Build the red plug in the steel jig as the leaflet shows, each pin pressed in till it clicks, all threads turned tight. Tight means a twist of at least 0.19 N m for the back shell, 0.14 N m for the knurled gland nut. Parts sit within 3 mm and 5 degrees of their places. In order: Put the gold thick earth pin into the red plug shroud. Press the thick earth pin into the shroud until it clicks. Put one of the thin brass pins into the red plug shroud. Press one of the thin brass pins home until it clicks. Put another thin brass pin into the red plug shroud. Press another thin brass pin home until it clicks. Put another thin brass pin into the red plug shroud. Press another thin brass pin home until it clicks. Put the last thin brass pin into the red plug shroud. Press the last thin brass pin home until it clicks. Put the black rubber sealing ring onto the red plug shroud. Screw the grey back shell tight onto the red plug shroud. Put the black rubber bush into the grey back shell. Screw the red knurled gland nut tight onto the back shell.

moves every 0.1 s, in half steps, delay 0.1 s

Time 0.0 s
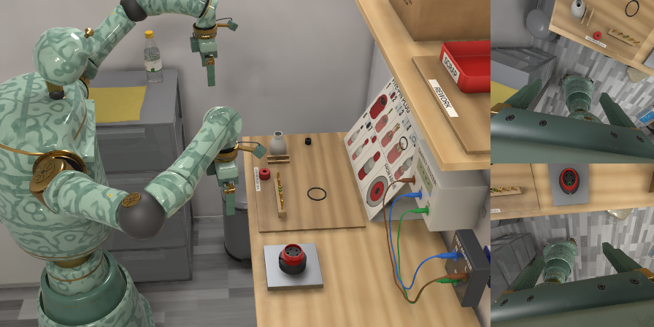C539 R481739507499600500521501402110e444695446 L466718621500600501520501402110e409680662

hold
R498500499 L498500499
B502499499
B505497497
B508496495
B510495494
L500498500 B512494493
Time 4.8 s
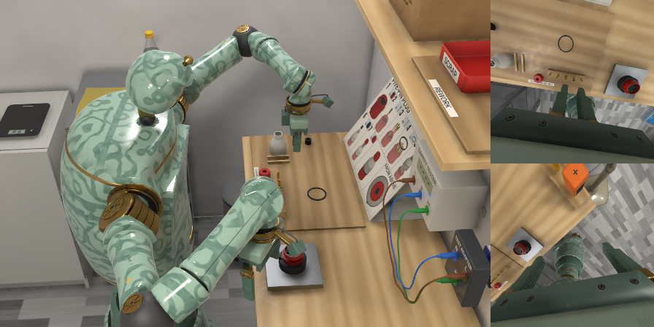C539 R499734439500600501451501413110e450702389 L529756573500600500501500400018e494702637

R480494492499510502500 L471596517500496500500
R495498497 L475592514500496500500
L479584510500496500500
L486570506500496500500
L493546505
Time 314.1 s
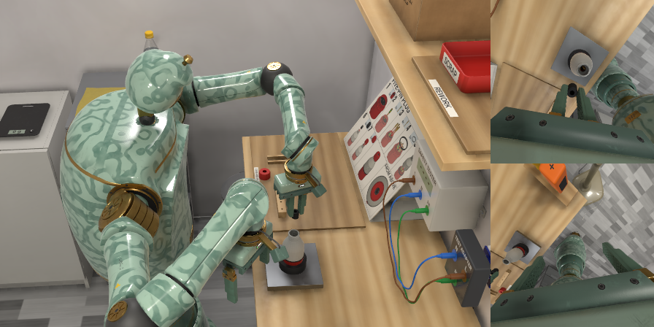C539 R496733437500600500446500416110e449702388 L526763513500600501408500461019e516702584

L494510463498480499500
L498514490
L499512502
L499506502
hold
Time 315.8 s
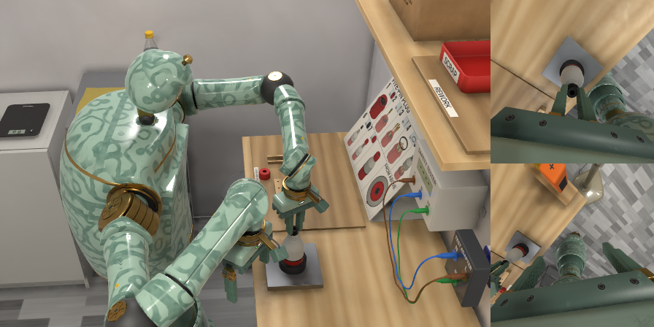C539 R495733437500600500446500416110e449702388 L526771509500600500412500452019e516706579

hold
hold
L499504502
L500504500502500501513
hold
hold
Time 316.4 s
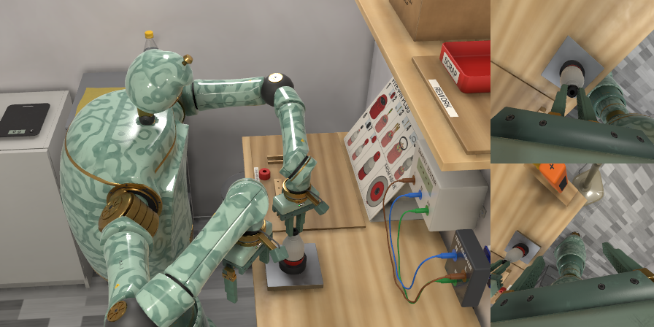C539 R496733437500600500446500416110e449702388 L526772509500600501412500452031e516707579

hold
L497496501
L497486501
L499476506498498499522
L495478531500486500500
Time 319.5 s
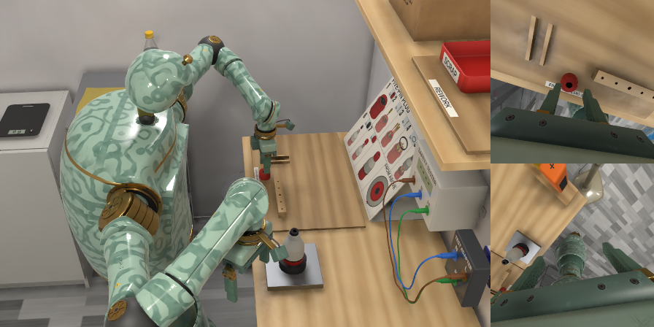C539 R495733437500600500446500416110e449702388 L509792601500600500518500402014e469715656

L514464411500500500486
L516466407
L516468403
L516468403
L515468404
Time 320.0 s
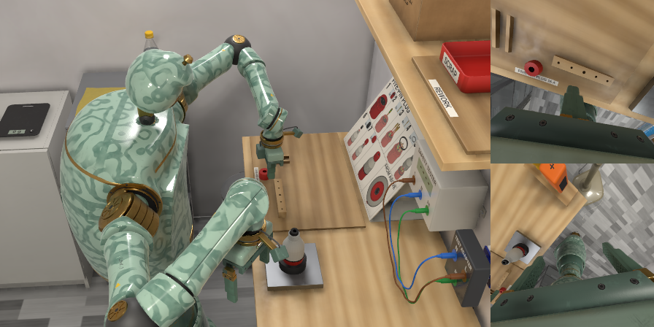C539 R496733437500600500446500416110e449702388 L514783576500600501518501402000e492708641

L515468404
L517470405
L518470404
L518468404
L515468404500500500500
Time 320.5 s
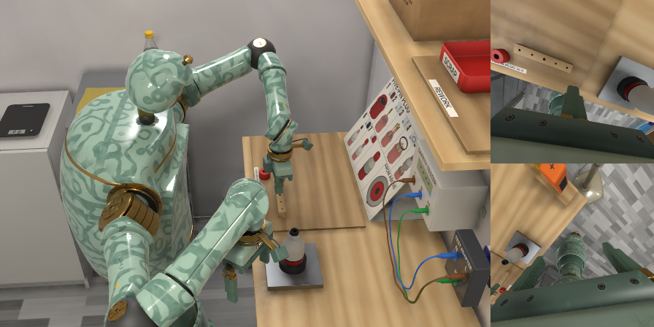C539 R496733437500600500446500416110e449702388 L519775549500600501519501402000e507700618

L515468404
L517470405
L517470405
L518470404
L517474405
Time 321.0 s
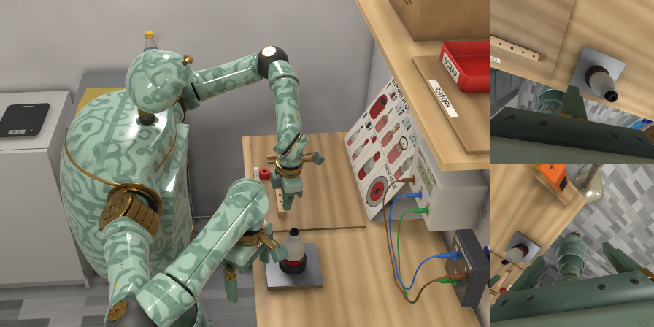C539 R496733437500600500446500416110e449702388 L523767523499600501519501402000e513695592

L514484415
L511498434
L507512465
L503522490
L501522503
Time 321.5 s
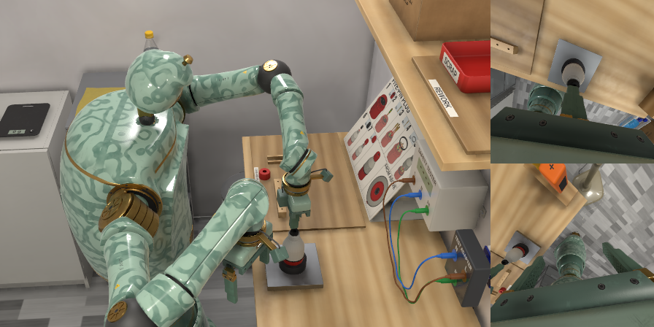C539 R496733437500600500446500416110e449702388 L525768509499600501518501402000e514696578

L501516503
L499512502
L500512500
hold
hold
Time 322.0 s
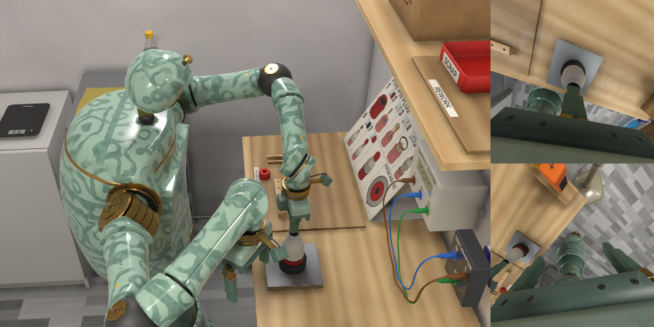C539 R495733437500600500446500416110e449702388 L525770509500600501518501402000e514698578

hold
L499496502
L500484504500498500500
L497472523500490500500
L491472549500480500500
L486490576500476500500
L482508592500476500540
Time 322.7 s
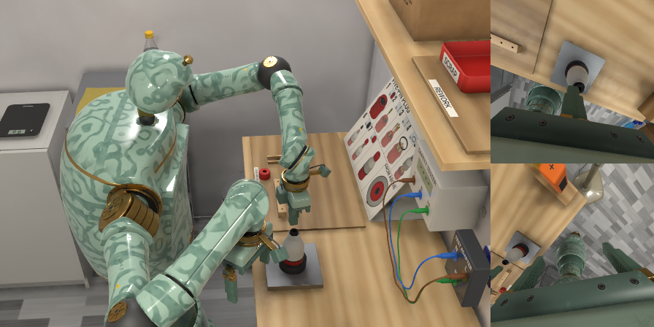C539 R495733437500600501446500416110e449702388 L524765516500600500528500404000e513692587

L481520598500476500540
L483526599502474501539
L481528598502474501500
L480528600502474501500
L480528600502476501500
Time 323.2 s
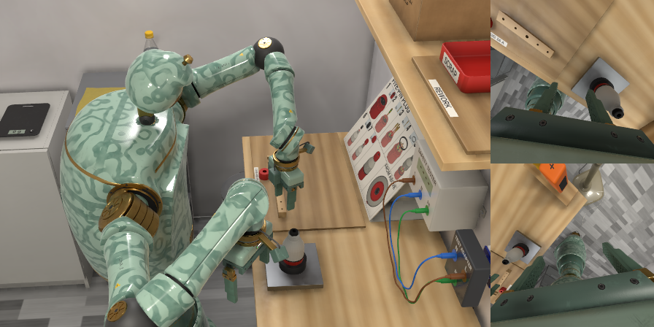C539 R496733437500600501446500416110e448702388 L520772542500600500550500413054e508692612

L481530598500476500500e462524591
L484530597500474500500
L484528597502474501500
L482528596502476501500
L482528596502476501500
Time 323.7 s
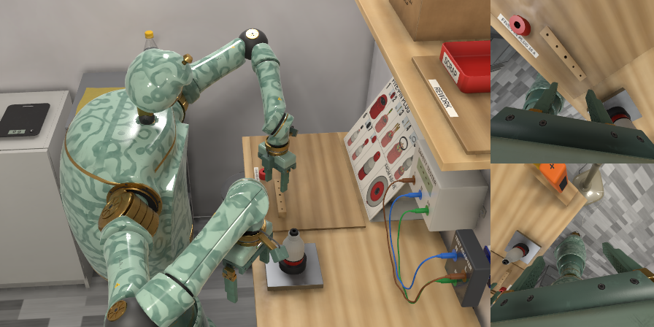C539 R496733437500600501446500416110e448702388 L515780569500600500569500427054e495699636

L481528598502476501500
L481530598503476499500e417550574
L484532597501474498500e409556568
L484534593500474500500e409556555
L487534579502476501500
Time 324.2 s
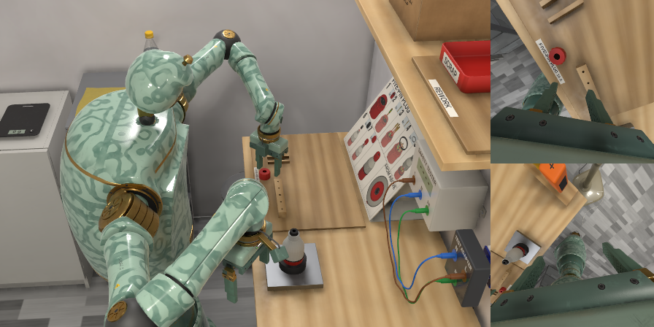C539 R496733437500600501446500416110e449702388 L510788595500600499584500445054e472712655

L489534562502478501500
L494528533503486499500
L498520513
L499510502
L501504498500500500500
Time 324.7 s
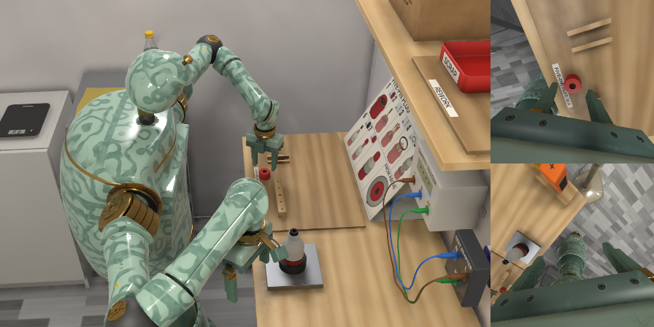C539 R496733437500600500446500416110e449702388 L508796606500600501590501457054e465716658

hold
L500498500
L500500500
L500516500
L498534499
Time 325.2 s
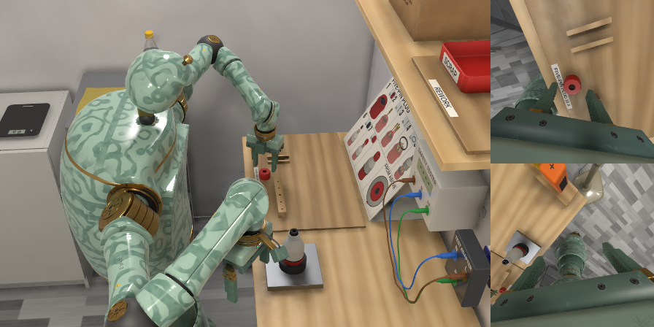C539 R495733437500600500446500416110e449702388 L509797606500600501590501457054e466716657

L499536497e508518497
L498528499e505514498
L497514501
hold
hold
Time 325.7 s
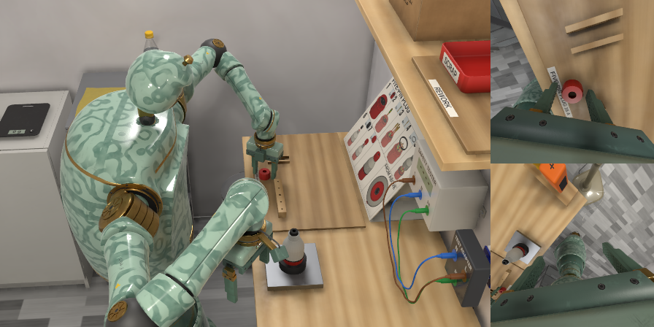C539 R496733437500600500446500416110e449702388 L508803606500600501590501457054e468718657

L500500500500500500474
hold
hold
hold
L500492500
L500482500
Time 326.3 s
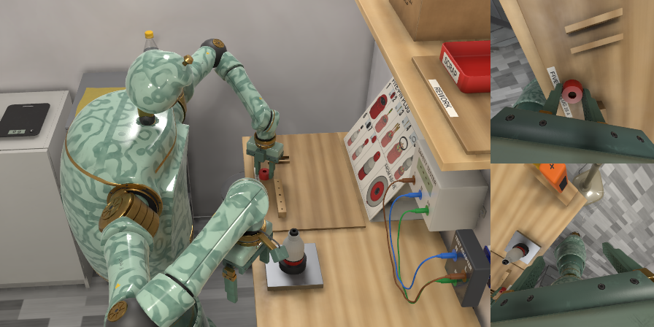C539 R496733437500600500446500416110e449702388 L508803606500600501590501457037e468718657

L501468489500498500500
L505454473500496500500
L508448450500494500500
L513448426500494500500
L517454410500496500500
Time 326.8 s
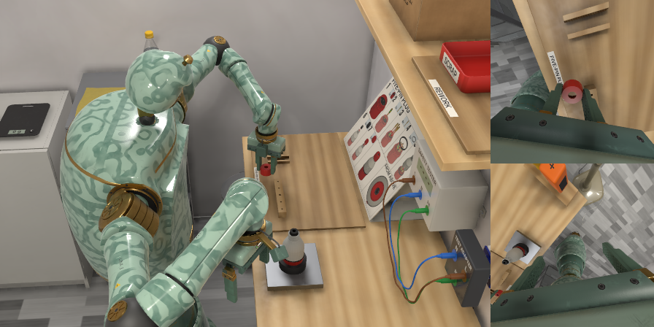C539 R495733437500600500446500416110e449702388 L510791595500600501592500460037e474714654

L518460404499496502500
L516462403499494502500
L515464400498494499500e584438415
Re497496501 L515466400498494499500e577394393
L517464401500494500500e562376374
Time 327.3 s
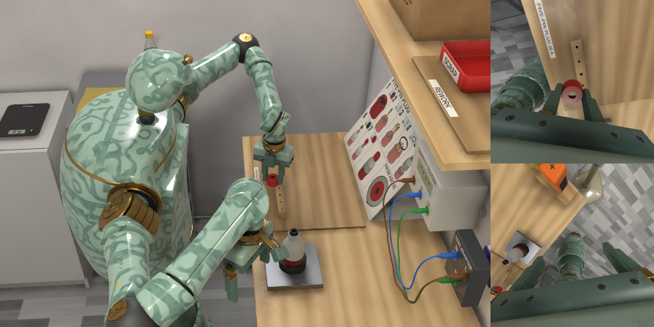C539 R496733437500600500446500416110e448701388 L515781569500600501594501465037e498698632

L518464404500494500500e541398375
L521462403498494499500e527426386
L518466404e518446395
L516466403498496499500e513462401
L517464401498494499500e508474405
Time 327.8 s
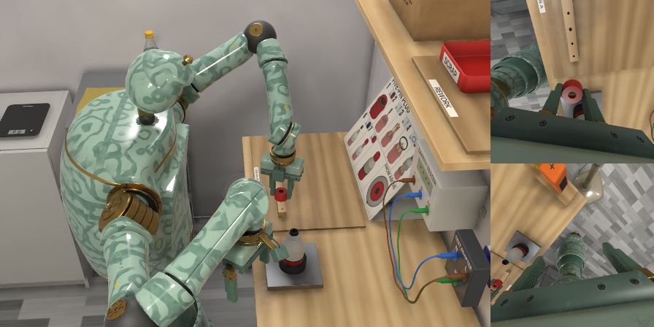C539 R496733437500600500446500416110e448702388 L520772542500600501595501470037e505678601

L518464399498494499500e504480410
L519464402498494499500e502488409
L517466401e500496412
L516476407498496499500e497502418
L513490421500494500500e496508424
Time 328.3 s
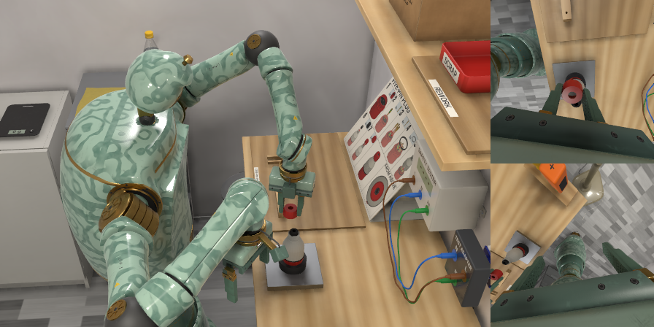C539 R495733437500600500446500416110e448702388 L525764516499600501597501475037e505676576

L509500446
L503512477498498499500
L501514498
L500510504
hold
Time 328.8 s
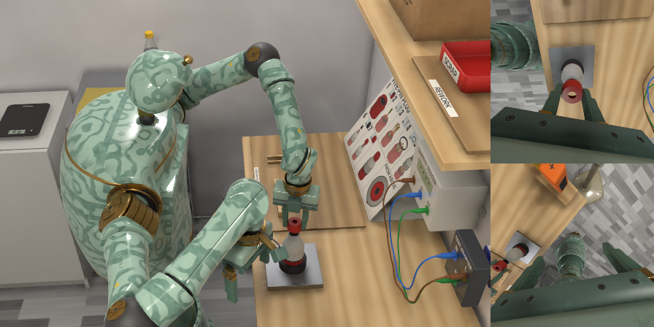C539 R496733437500600500446500416110e448702388 L526766509500600500597500477037e505678570

hold
hold
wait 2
L500508500
L497518501
L499520502
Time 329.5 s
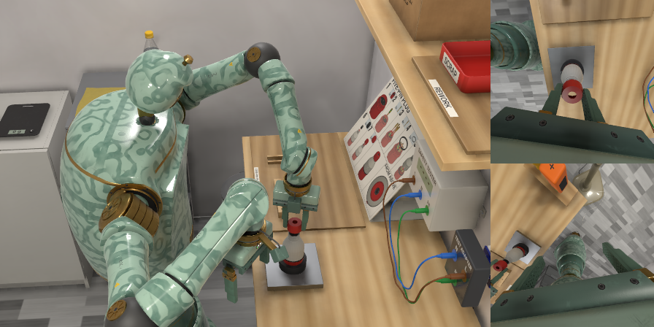C539 R496733437500600500446500416110e448702388 L526767509500600500597501477037e506679569

L499518502
L500518500
L498518499
L500512500
hold
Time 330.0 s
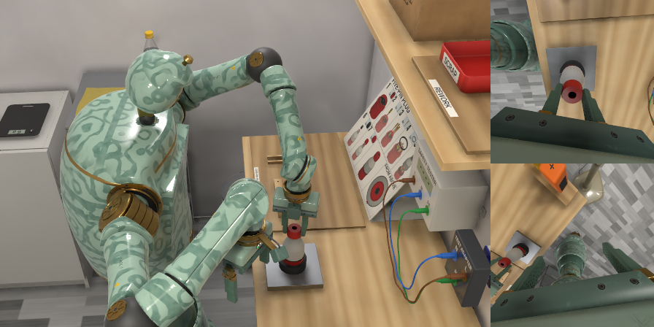C539 R495733437500600500446500416110e448702388 L526772509500600501597500477037e507681568

hold
hold
L499506502500546500500
L499506502500592500500
L499506502499612502500
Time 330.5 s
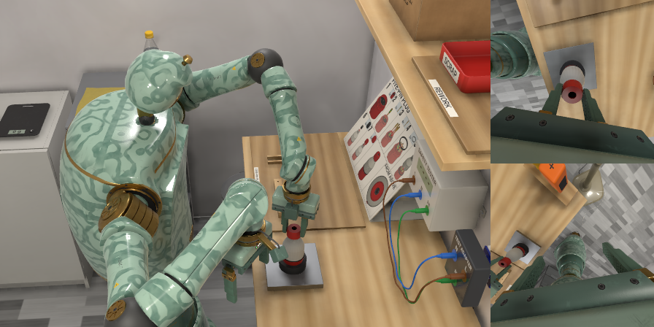C539 R495733437500600501446500416110e448702388 L526772509500600501585500447037e509684571

L499506502499614502500
L500506500497612501500
L500506500497612501500e515538519
L500506500499612502500
L500506500499612502500
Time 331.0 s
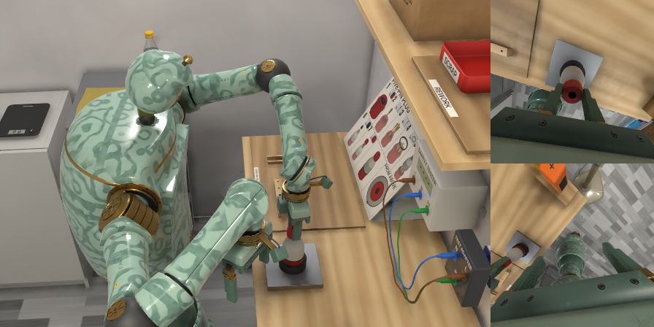C539 R495733437500600500446500416110e448702388 L526772509500600501497501400037e513695576

L499506502497614501500
L497506501497614501500
L498506499499614502500
L498504499499614502500
L500504500498612504500
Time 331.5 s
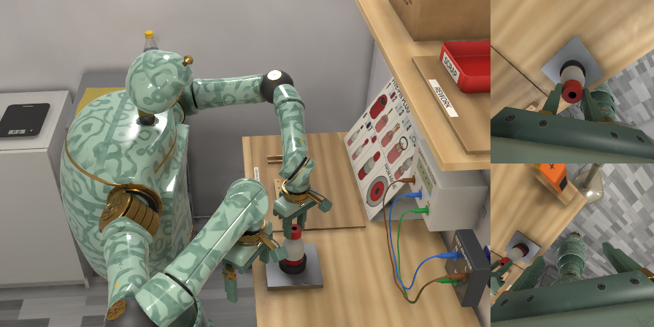C539 R496733437500600501446500416110e448702388 L526772509501600501412501453037e516706579

L497504501498612504500
L497504501499612502500
L497504501499614502500
L497504501498614504500
L497504501499614502500
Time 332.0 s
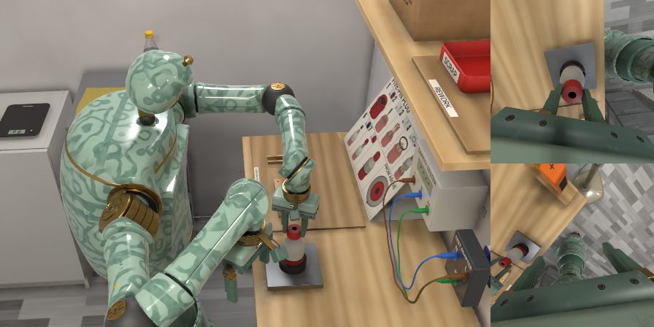C539 R496733437500600501446500416110e448702388 L526772509501600500415500553037e517716580

L497504501499614502500
L497504501501614503500e496548495
L498504499501612503500
L497504501499614502500
L497504501499614502500
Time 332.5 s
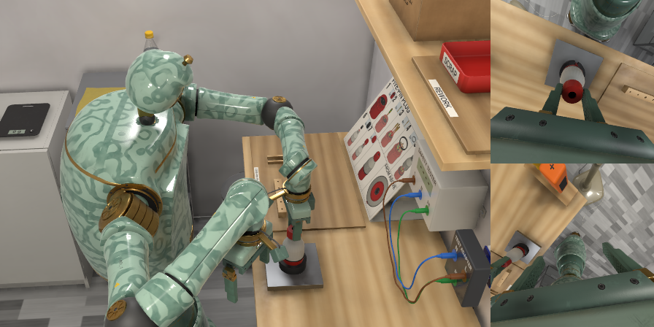C539 R496733437500600500446500416110e448702388 L526772509500600500503500600037e516727579

L499504502499614502500
L499504502499612502500e489544490
L497504501500612500500
L497504501500614500500
L500504500499614502500e493526492
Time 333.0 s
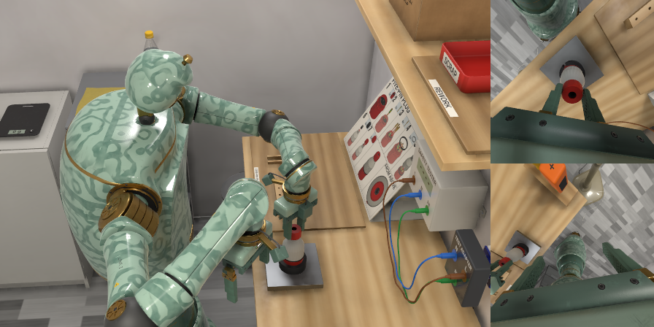C539 R495733437500600500446500416110e448701388 L526772509500600501588499548037e514737577

L500504500499614502500e497512496
L499504502499608502500
L499504502499580502500
L499504502499548502513
L497504501499522502500
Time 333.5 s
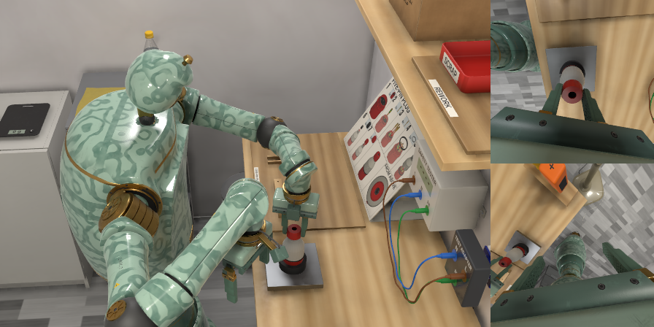C539 R495733437500600501446500416110e448702388 L526772509500600501595500470046e513740576

L498502499499508502500
hold
L500498500500492500500
L499498502501454498500
L499498502501412498500
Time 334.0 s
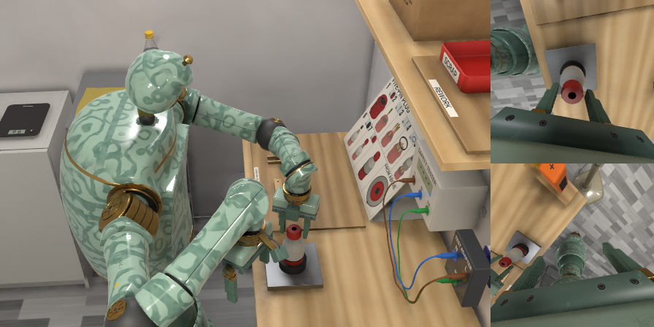C539 R496733437500600500446500416110e448702388 L526773509500600501598500481050e513740576

L500498500500392500500
L500498500500388500500e510466512
L499498502502388501500
L499500502502388501500
L500500500500388500500
